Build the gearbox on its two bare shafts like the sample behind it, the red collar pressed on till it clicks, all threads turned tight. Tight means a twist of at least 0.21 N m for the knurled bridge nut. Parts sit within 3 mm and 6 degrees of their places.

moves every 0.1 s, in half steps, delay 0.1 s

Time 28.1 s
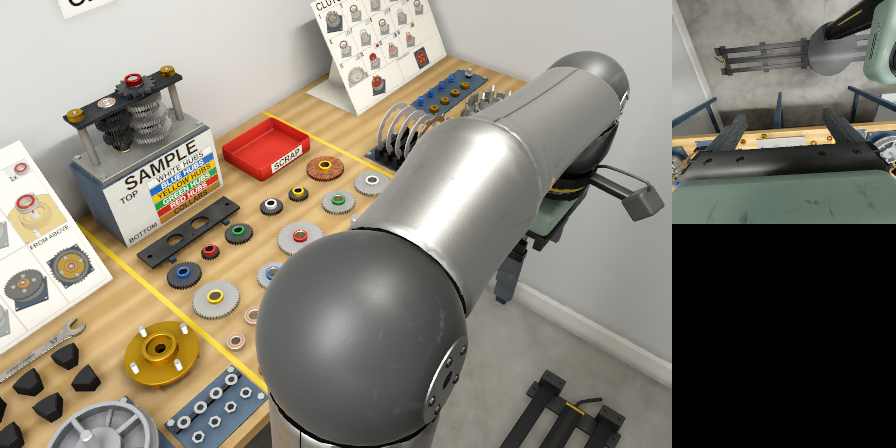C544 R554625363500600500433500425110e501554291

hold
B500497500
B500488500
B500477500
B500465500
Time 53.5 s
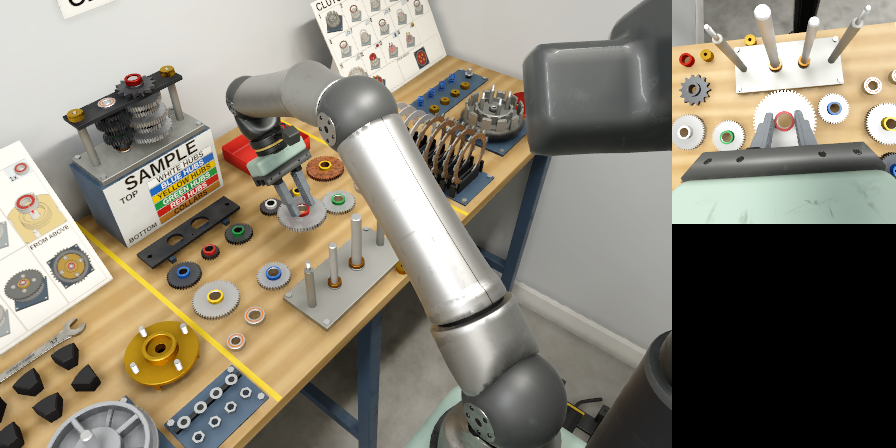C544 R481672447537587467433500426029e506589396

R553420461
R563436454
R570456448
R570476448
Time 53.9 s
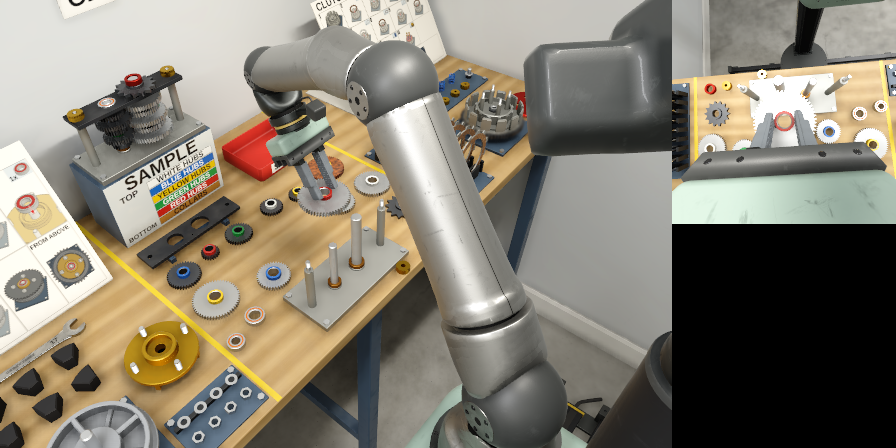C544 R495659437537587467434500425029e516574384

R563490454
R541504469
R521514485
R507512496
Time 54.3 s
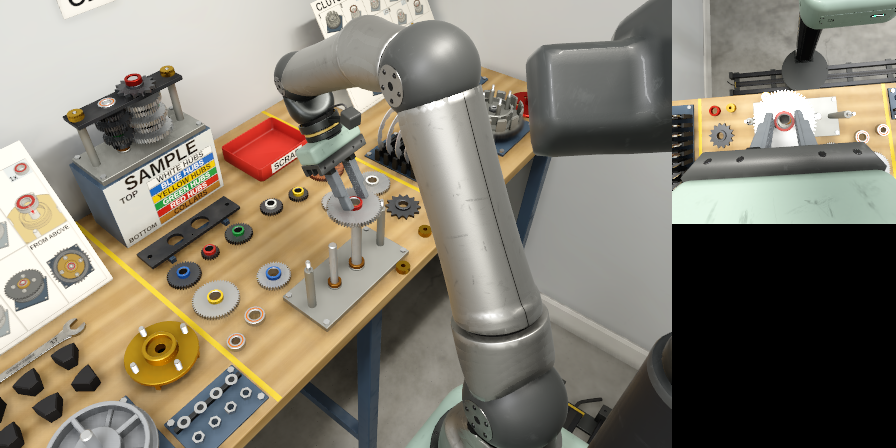C544 R505659430537587467434500425029e521568378

hold
hold
hold
hold
hold
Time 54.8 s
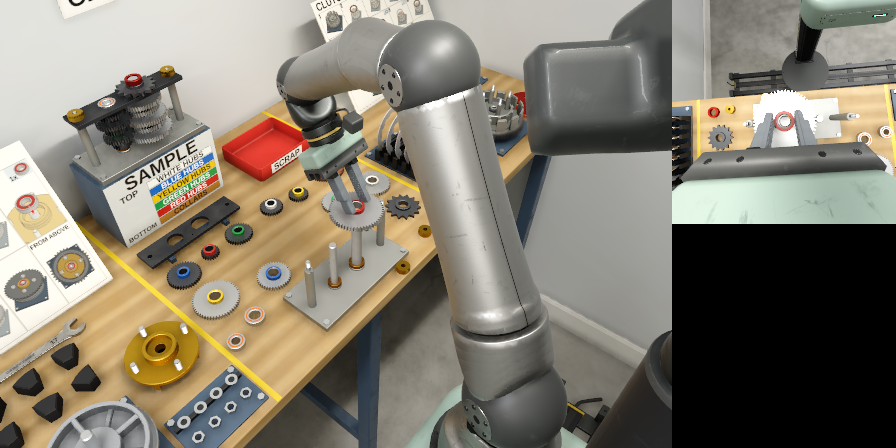C544 R505660430537587467434500425029e521568378

R498504501
R498512501
R498516501
R500518500
R500530500
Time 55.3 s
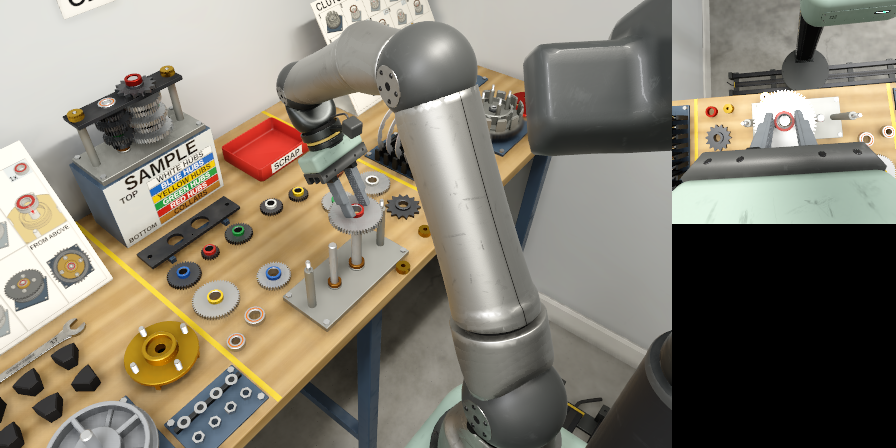C544 R505663430538587467434500425029e520569380

R500546500
R500554500
R500560500
R498562501
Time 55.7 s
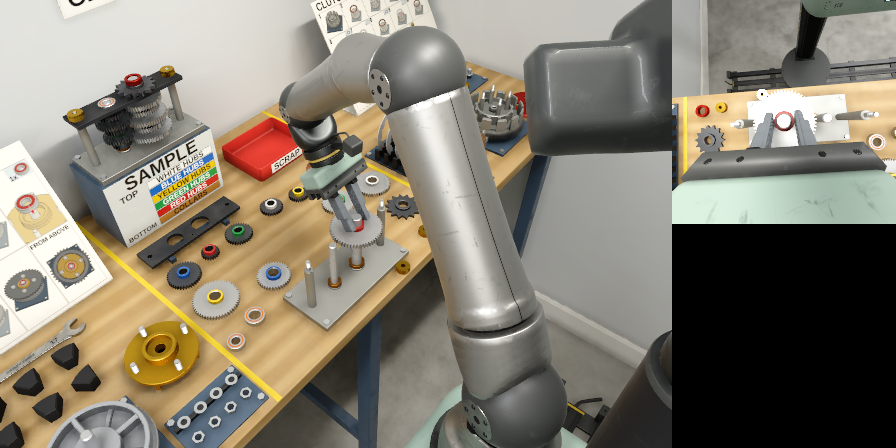C544 R505674430538587467434500425029e518573384

R499560502
R500554500
R500546500
R500530500
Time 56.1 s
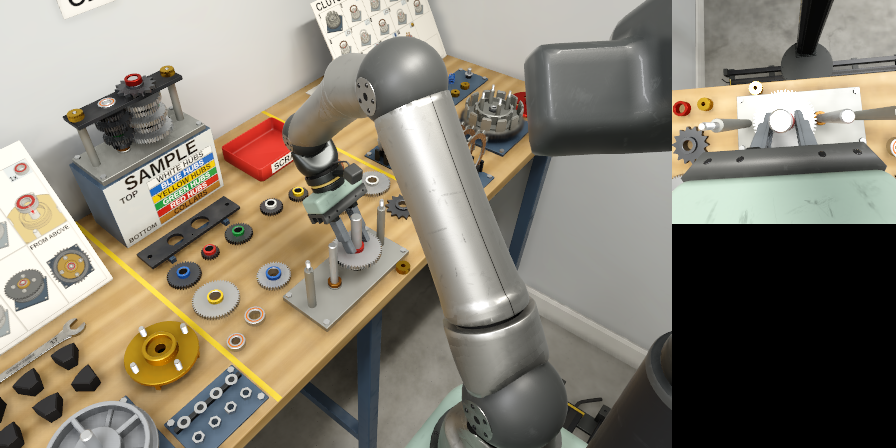C544 R505688430538587467434500425029e515578389

R500520500500500500513
R500510500
hold
hold
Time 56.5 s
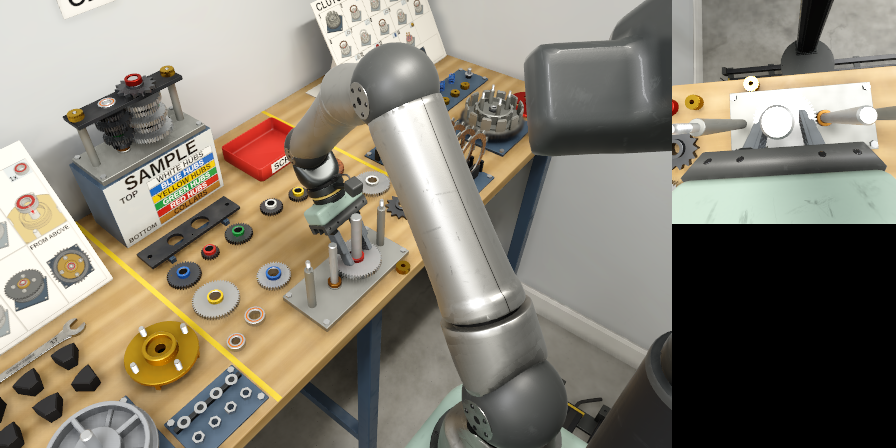C544 R505692430538587467434500425042e514579391

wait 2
R492488507
R480474516501502502500
R461462530504506507500
R445458539509508510500
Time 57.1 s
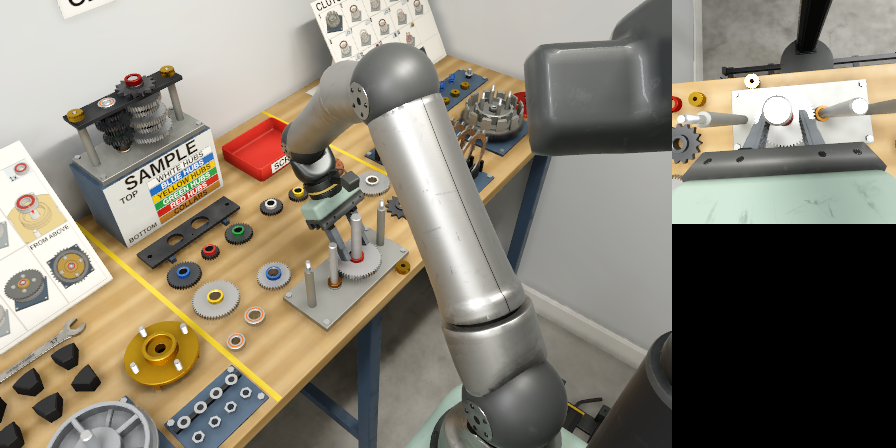C544 R501688432536587467433500426042e514579390

R426470539512510511500
R412486533514512512500
R403498525515514514500
R399502518517516514500
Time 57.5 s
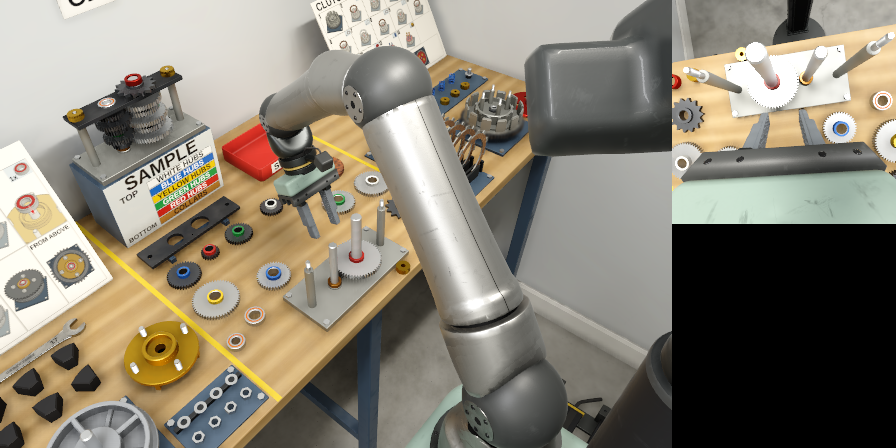C544 R484682440525593473427500432042e510581390

R397506512517516514500
R396508508519514515500
R397510506519514515500
R397510504519514513500
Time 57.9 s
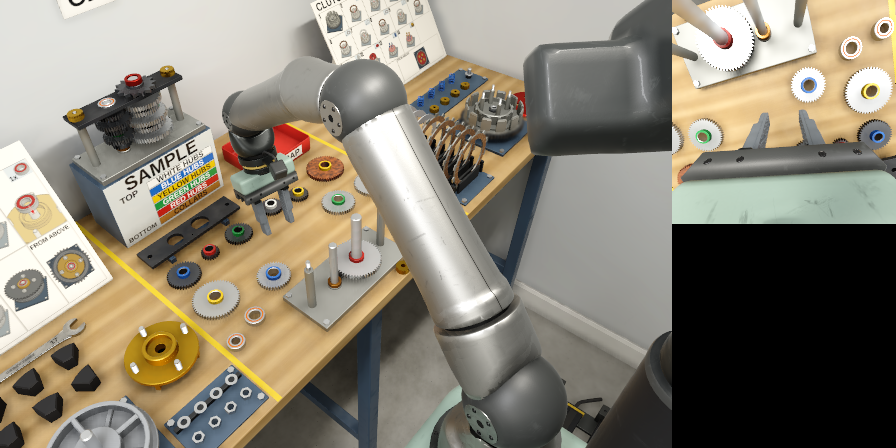C544 R461684443512598484419500441042e502585389

R397510504518514511500
R398512501518514511500
R410518500514510511500
R429524499511508507500
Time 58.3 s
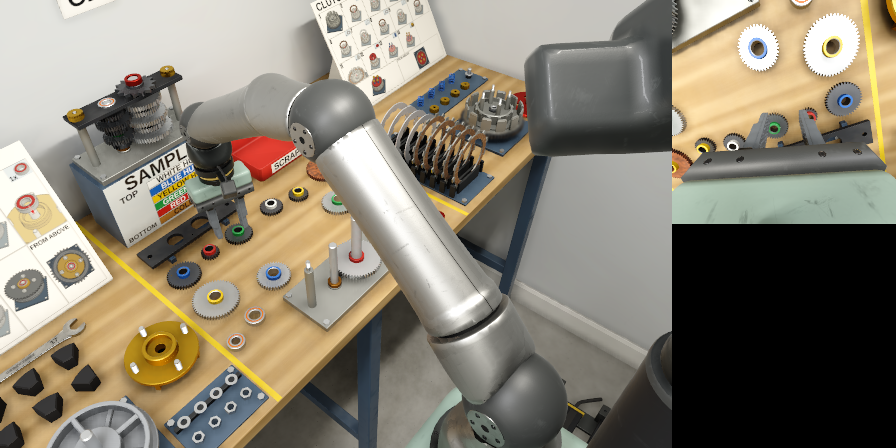C544 R438686443503600496413500450042e493590386

R456528501
R482526501
R496514501
hold
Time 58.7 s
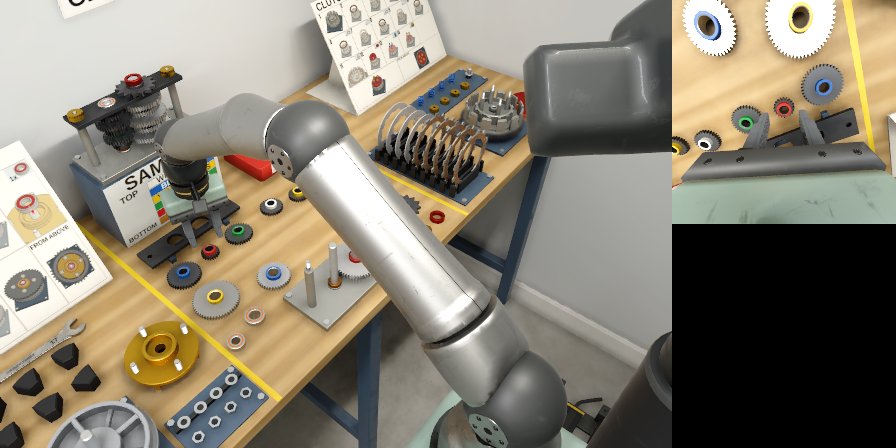C544 R430692443500600500412500452042e489595387

hold
hold
hold
R501514502
R501530502
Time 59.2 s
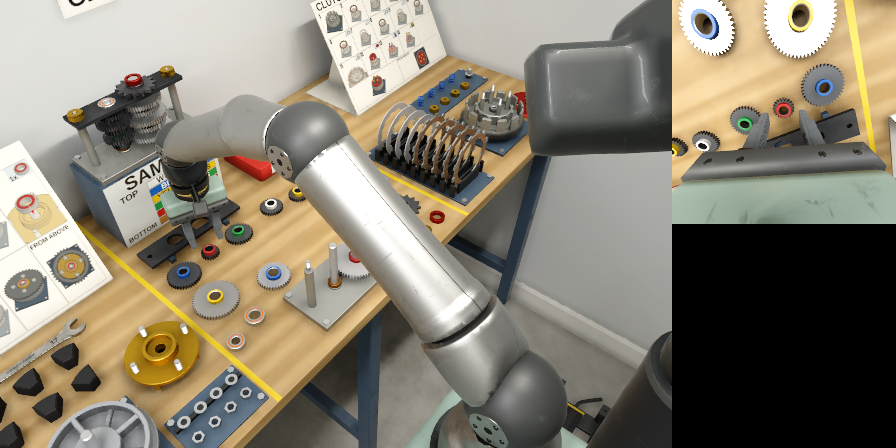C544 R430692443500600500412500452042e489595387

R502534501
R502526499
R500514500
hold
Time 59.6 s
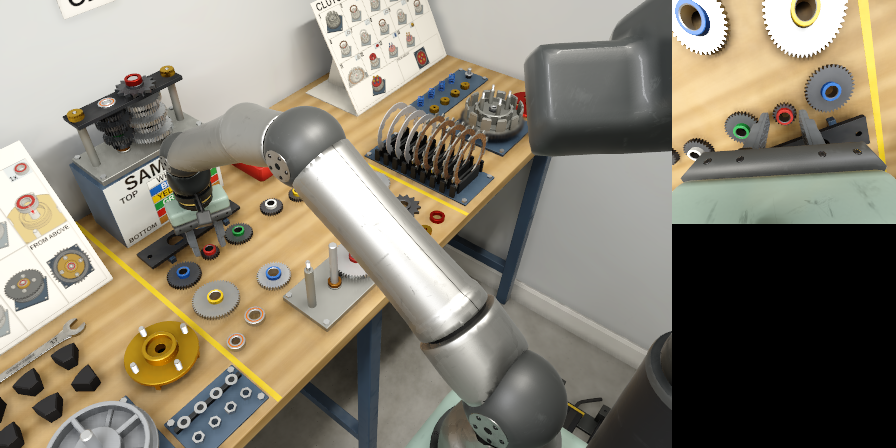C544 R430699443500600500412500452042e488598388

hold
R500500500500500500471
hold
hold
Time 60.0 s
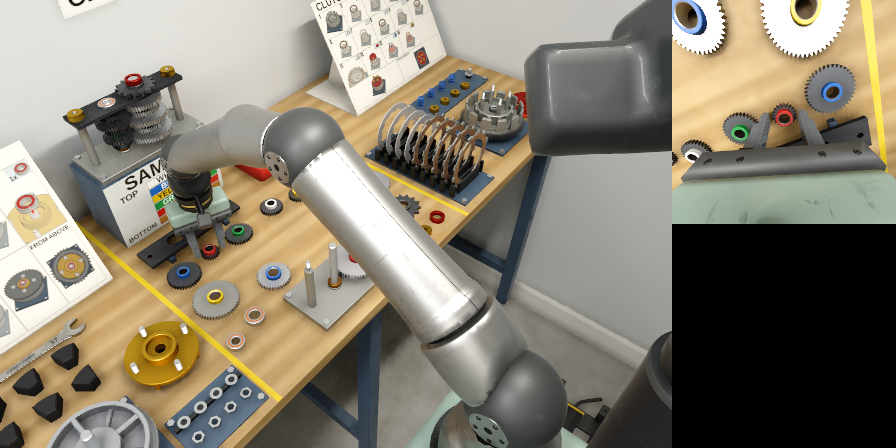C544 R430699443500600500412500452024e488598388

hold
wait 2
R506488498
R513474494500502500500
R533456486502506499500
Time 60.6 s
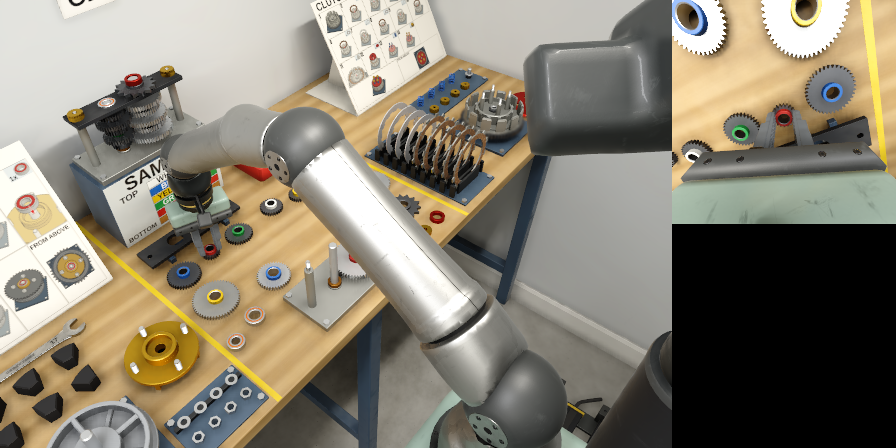C544 R431697443500600500412500452023e489595387

R556448479500510500500e545434476
R571446472500514500500e555428473
R577450471500518500500e554432465
R580452468500518500500
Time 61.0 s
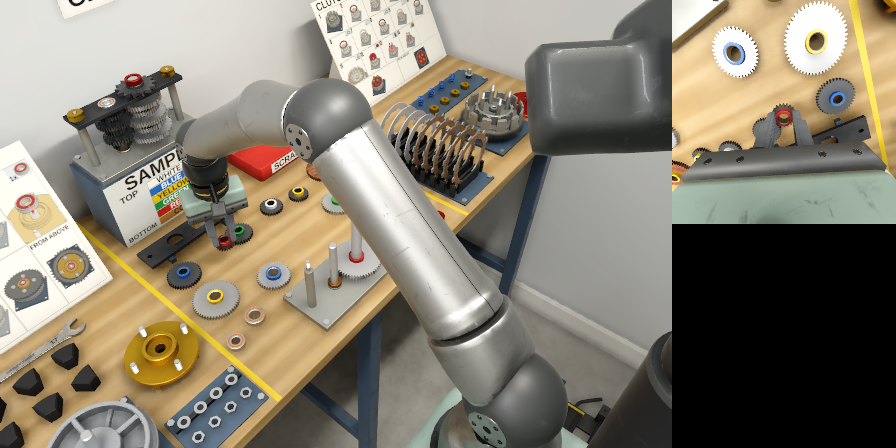C544 R444686438500600501408500461023e500580380

R582454467498518499500
R582456467498520499500
R580458468499520498500
R582460467500518500500
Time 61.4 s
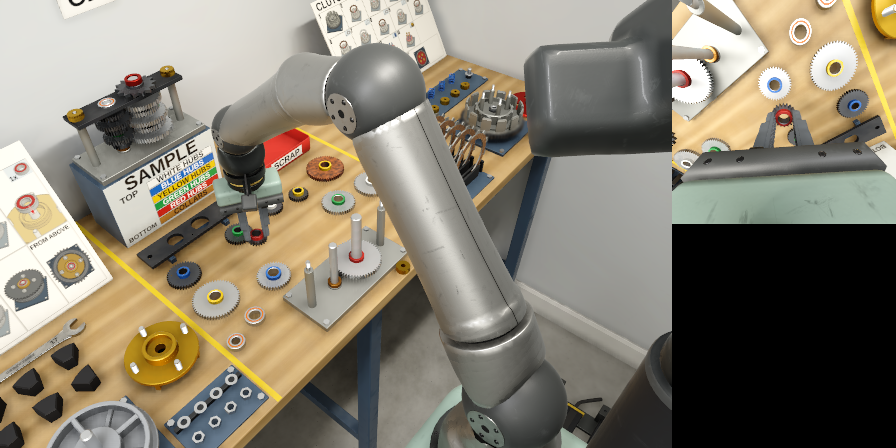C544 R462676431500600500403500475023e512567370

R584464468500518500500
R586466468499518498500
R582468467498516499500
R572476470498512501500
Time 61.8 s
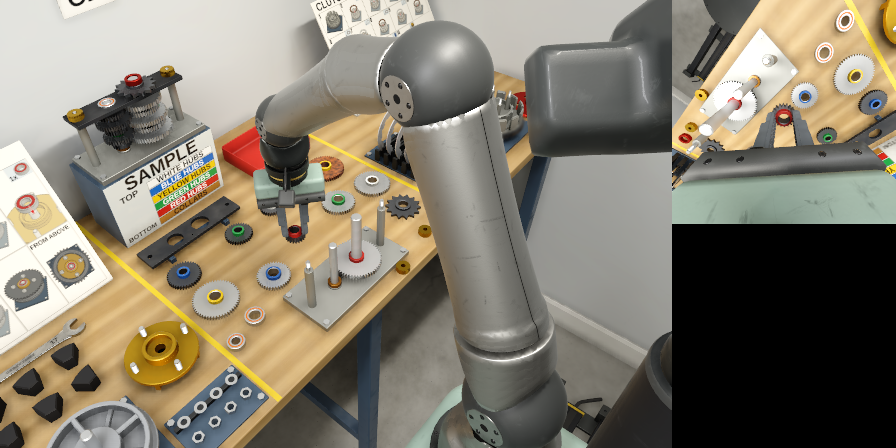C544 R481668423500600500401500489023e525559359

R560486476500508500500
R539496484499504498500
R520504492499502498500
R510506497
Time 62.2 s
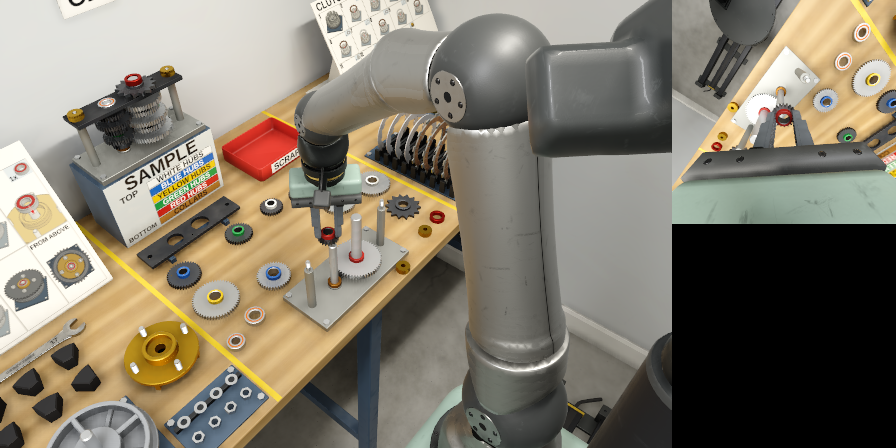C544 R492666419500600500400500494023e530556354

hold
hold
hold
hold
R498506501
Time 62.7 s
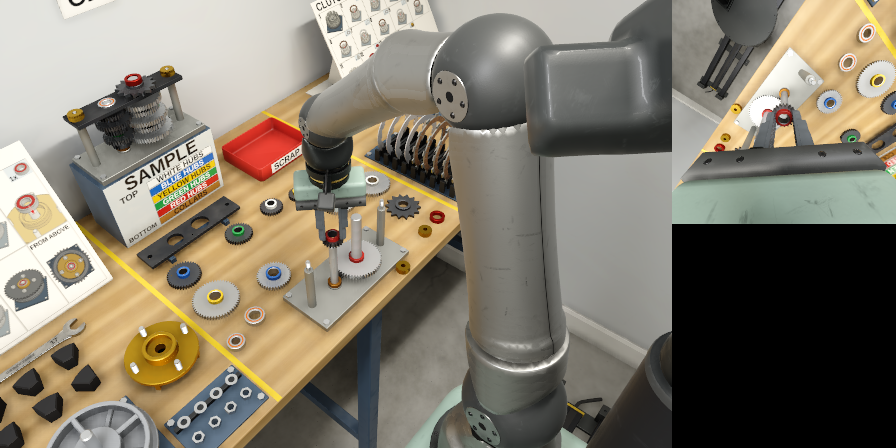C544 R493666419500600500400500494023e531556354

R498514501
R498520501
R500524500
R500536500
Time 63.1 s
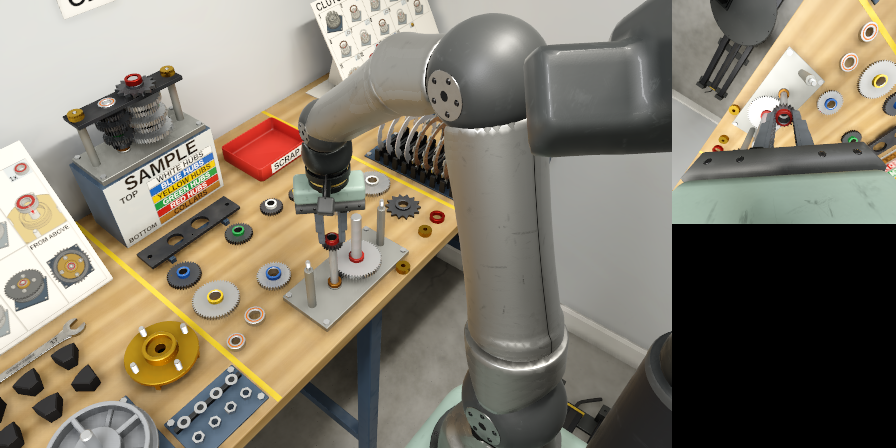C544 R493670419500600500400500494023e529557356

R500552500
R501562502
R501564502
R500562500
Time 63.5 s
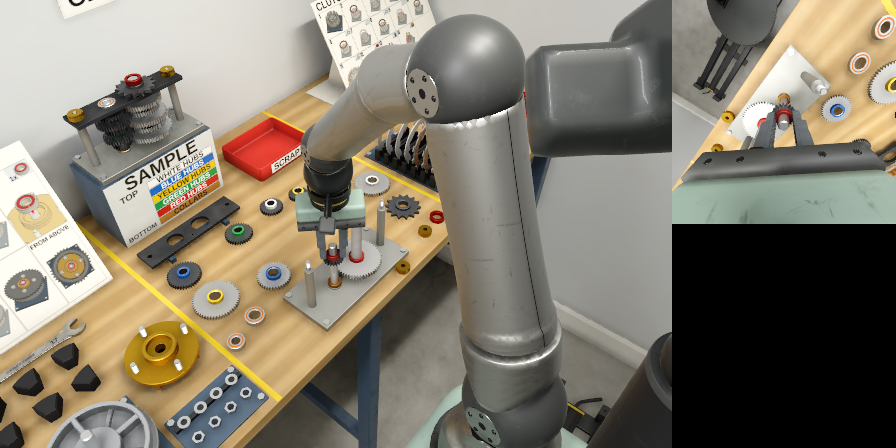C544 R493682419500600500400500494023e524560363

R500554500
R500538500
R500524500500500500514
hold
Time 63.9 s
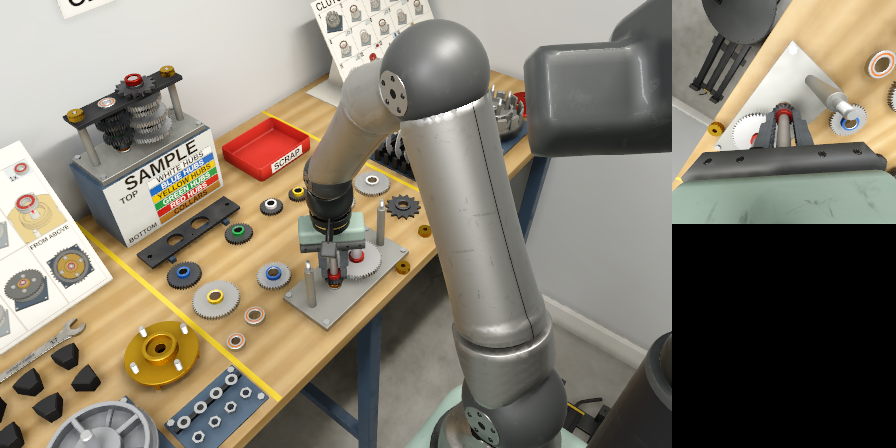C544 R493692419500600500400500494023e520564369

R500502500
hold
hold
hold
R500484500
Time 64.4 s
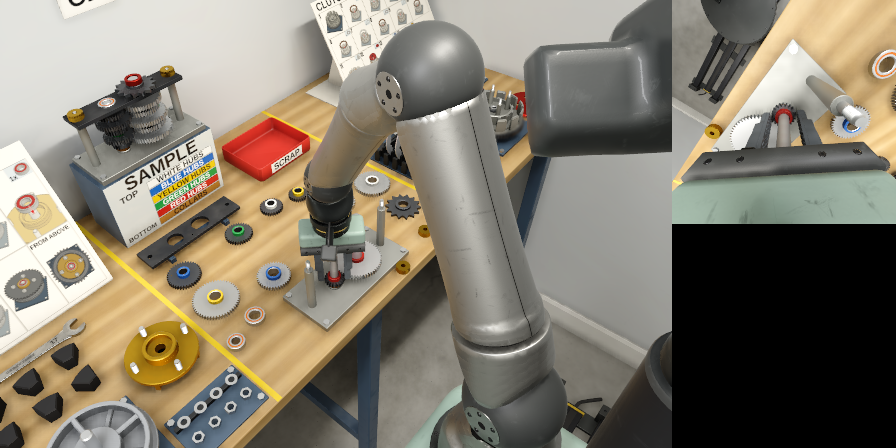C544 R493693419500600500400500494037e520564369

R499464498
R499438498496496501500
R500416500494490500509
R502404508489486499500
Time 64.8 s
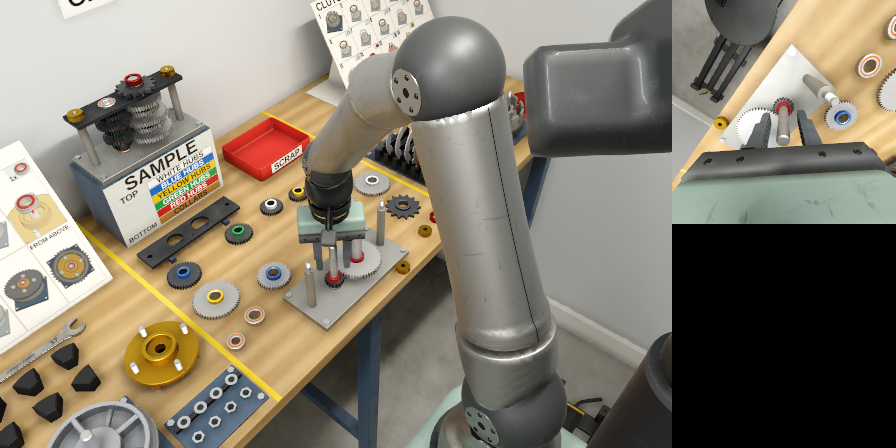C544 R493680419500600498400500490045e525560362

R501404516487484498500
R502414533487482498500
R503426545486482496500
R504444561484480496500
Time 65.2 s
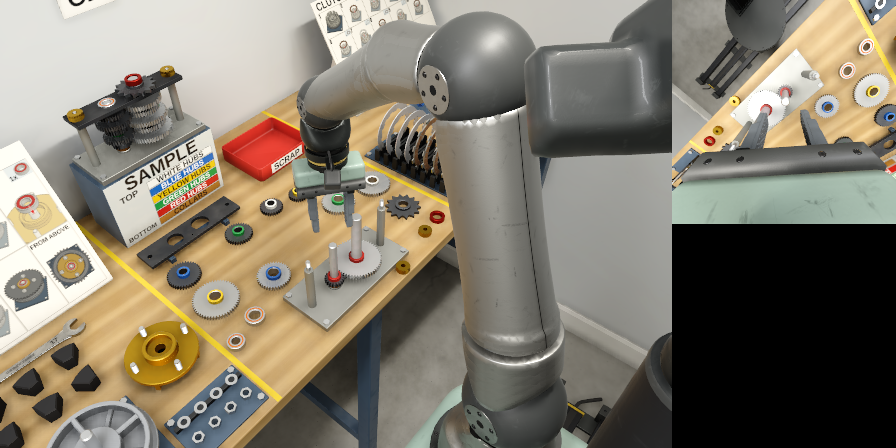C544 R493660425503599488403500477046e528559361

R504464576484480496500
R504482589484480494500
R503498593483478493500
R504518595483476493500
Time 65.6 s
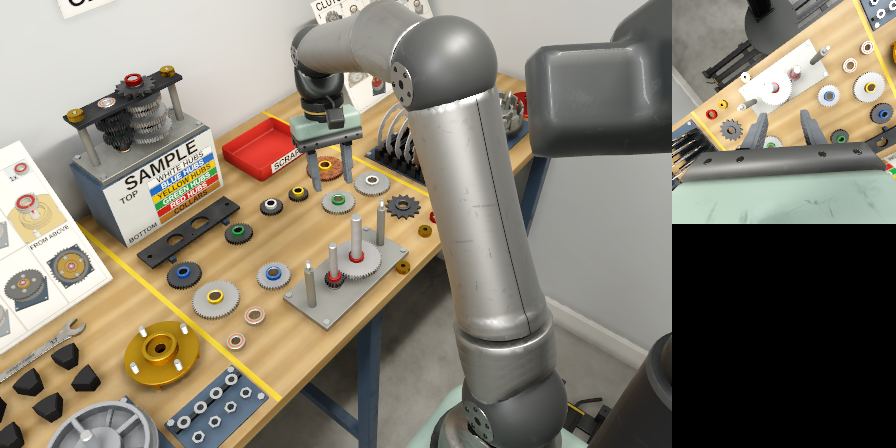C544 R494655444510597477408500462046e522568379

R504532595486476494500
R504544591487478491500
R506552584487478491500
R505562574487478491500
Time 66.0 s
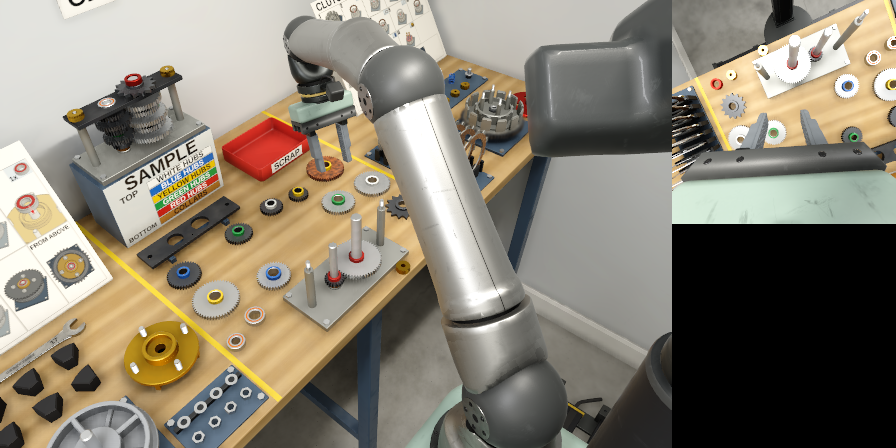C544 R495663464520593468416500446046e515589400

R505570565489480491500
R503580551489482493500
R503586539491484492500
R503576522494486493500
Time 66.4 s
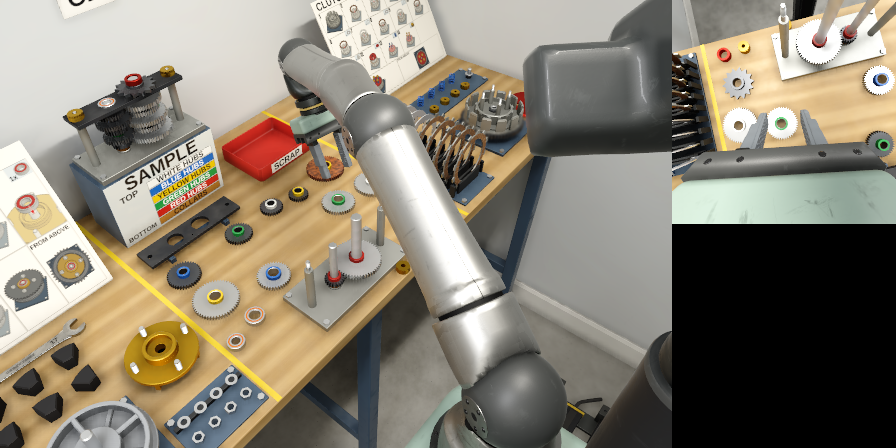C544 R496680475531588464424500434046e510614414

R501562510496490495500
R501540504
R501524502
R501510502
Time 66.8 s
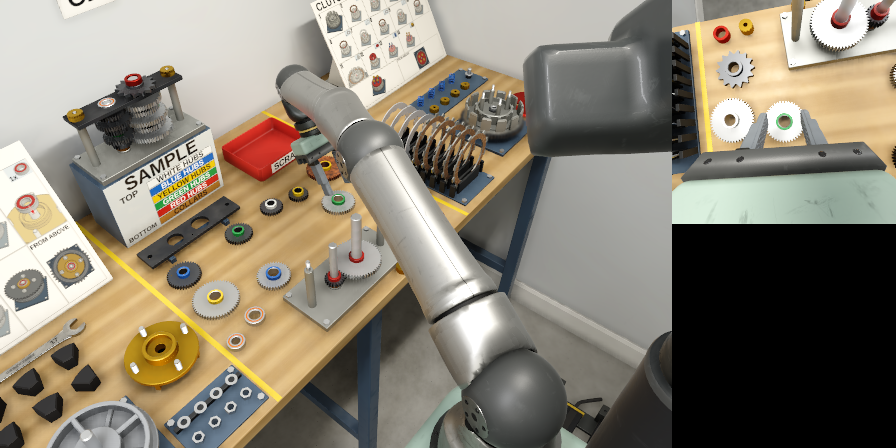C544 R496690477535587464427500431046e509622416

hold
hold
hold
hold
R500514500
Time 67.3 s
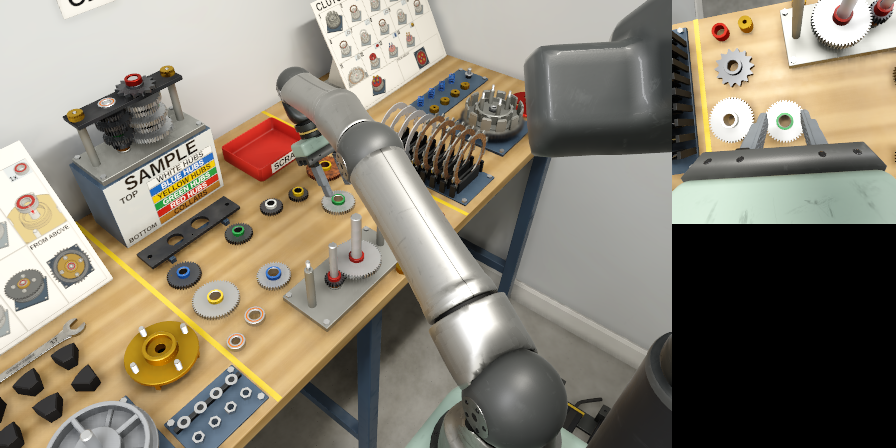C544 R496691477535587464427500431046e509622416

R500528500
R500534500
R500528500
R500516500
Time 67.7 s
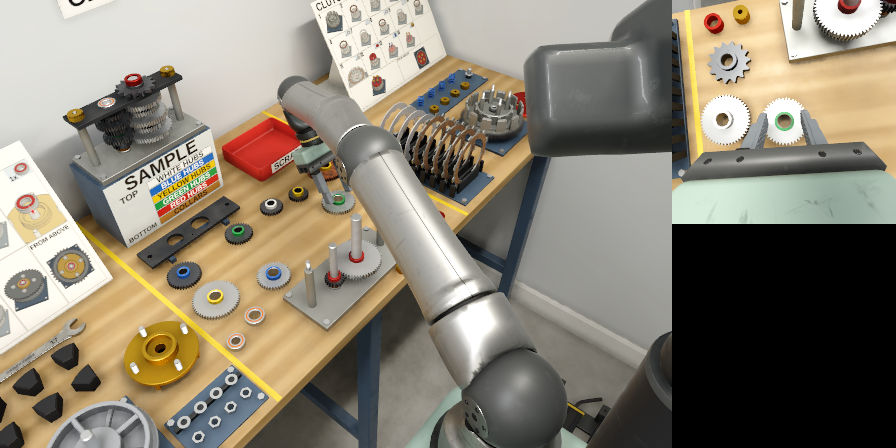C544 R496697477535587464427500431046e509625417

hold
hold
R500500500500500500472
hold
hold
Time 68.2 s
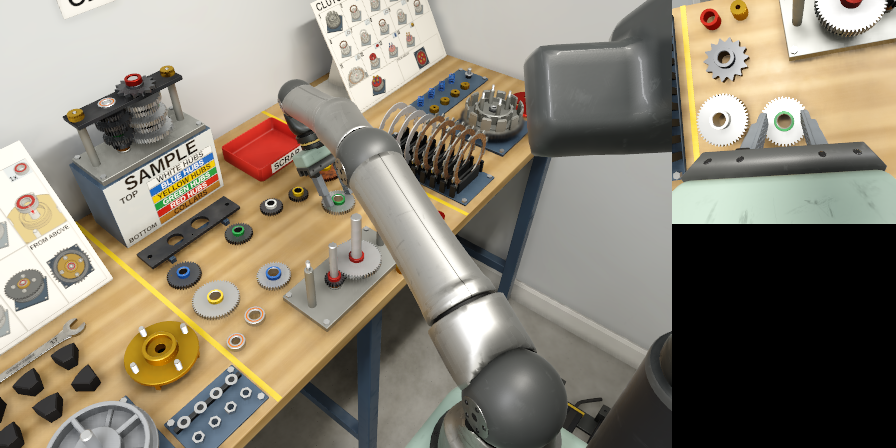C544 R496698477535587464427500431029e509625417

hold
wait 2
R499484498
R501466496
R502436491
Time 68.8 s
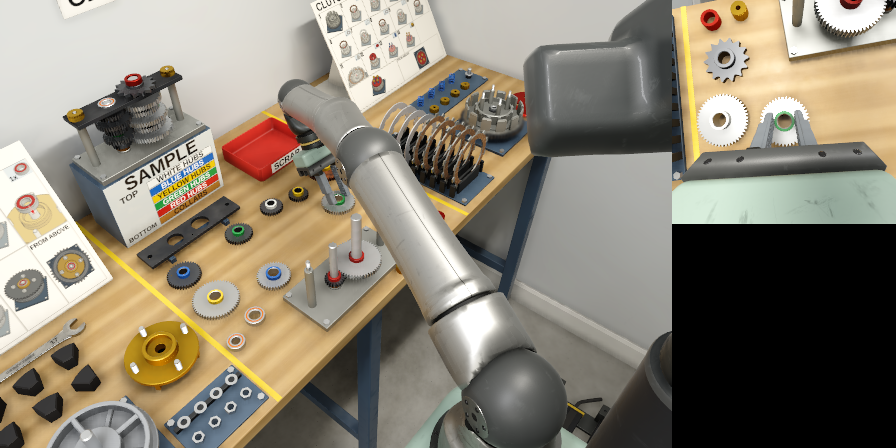C544 R496696477535587464427500431029e509622416

R503414482500498500500
R507408467500496500500
R508412452500496500500
R510422436498496501500
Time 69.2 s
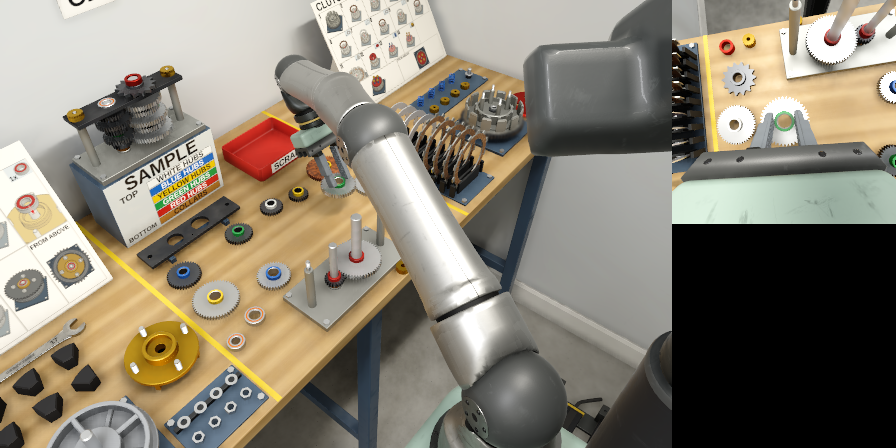C544 R497678471535587465429501430029e510604409

R511430426498496501500
R513440419500496500500
R515450412500496500500
R515462406499496498500
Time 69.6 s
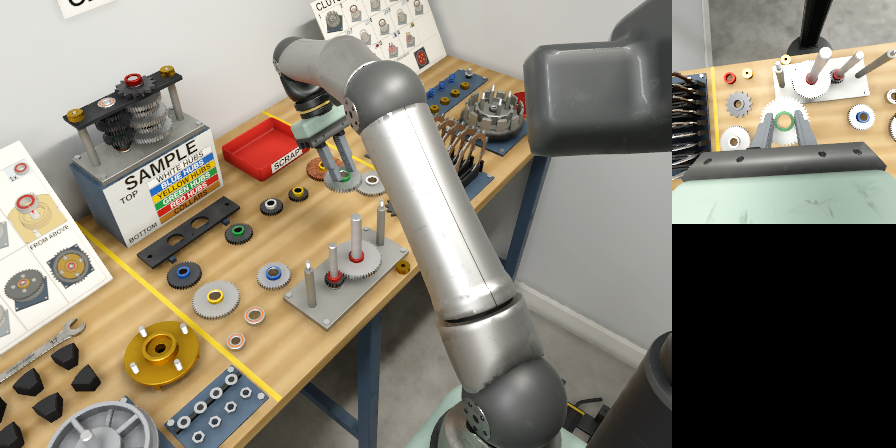C544 R500664454536587466431500428029e514582393

R515472406499496498500
R514480414498496501500
R512490429498498501500
R507502454
